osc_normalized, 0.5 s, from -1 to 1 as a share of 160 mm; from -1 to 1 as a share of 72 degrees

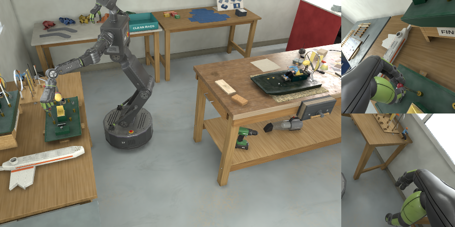R 302 -356 294, 0 1 -100, 58 82 1, 64, tips 15 7 124, 24 86 125, 6 87 126, -10 41 66, -21 39 59. L 236 870 172, -1 0 -100, -11 -99 0, 5, tips 15 -35 125, 24 -53 125, 6 -57 126, -10 -43 56, -22 -42 51. Base. Camera -663 2154 1231, 8 -78 -62, -99 -10 1

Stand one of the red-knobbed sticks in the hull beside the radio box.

[-0.001, -0.002, 0.000, 0.000, 0.000, 0.000, -0.35, 0.000, 0.000, 0.000, 0.000, 0.000, 0.000, 0.000, 0.000, 0.000, 0.000, 0.000, 0.000, 0.000, 0.000, 0.000, -0.001, -0.004, -0.043, 0.007, 0.001, 0.000, 1.00, 0.000, 0.000, 0.000, 0.000, 0.000, 0.000, 0.000, 0.000, 0.000, 0.000, 0.000, 0.000, 0.000, 0.000, 0.000, 0.000, 0.000, 0.000]
